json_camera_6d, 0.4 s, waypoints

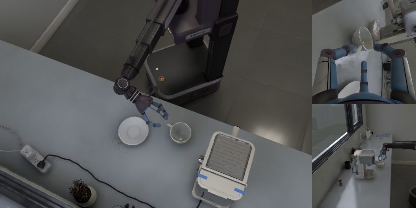R 32 69 1277, 78 62 5, -38 54 -75, 55, tips 0 -35 147, 31 17 147, -31 18 147. Camera 1262, -7 -44 -89
{"arm": {"position": [0.032, 0.069, 1.277], "rotation": [0.496, -0.568, -0.657, -0.377, 0.540, -0.752], "gripper": 0.055, "thumb": [0.000, -0.035, 0.147], "index": [0.031, 0.017, 0.147], "middle": [-0.031, 0.018, 0.147]}}

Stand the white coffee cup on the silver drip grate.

{"arm": {"position": [0.057, 0.097, 1.293], "rotation": [0.543, -0.532, -0.650, -0.350, 0.561, -0.751], "gripper": 0.055, "thumb": [0.000, -0.035, 0.147], "index": [0.031, 0.017, 0.146], "middle": [-0.031, 0.017, 0.146]}}
